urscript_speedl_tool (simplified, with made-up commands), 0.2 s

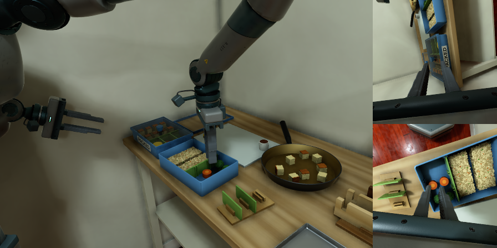R 36 420 686, 0 100 0, -16 0 99, 20. L -338 355 840, 82 44 37, -39 89 -22, 30. Base. Camera 512, -4 41 91, 100 9 0

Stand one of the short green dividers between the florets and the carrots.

right: speedl(in_tool([-0.071, -0.127, -0.004, -0.01, 0.00, 1.25]), a=5)
right: rq_move(215)
left: speedl(in_tool([0.000, 0.000, 0.000, 0.00, 0.00, 0.00]), a=5)
left: rq_move(195)
set_base([0.000, 0.000, 0.00])
